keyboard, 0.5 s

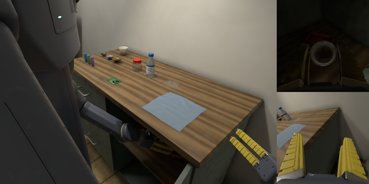R 357 400 358, 18 26 95, 88 38 -27, 110. L 153 672 621, 89 43 14, 16 0 -99, 82. Camera 768, 0 51 86, 100 0 0

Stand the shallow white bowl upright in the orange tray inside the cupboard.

L> d54 f11 w12 q6 l1 x19
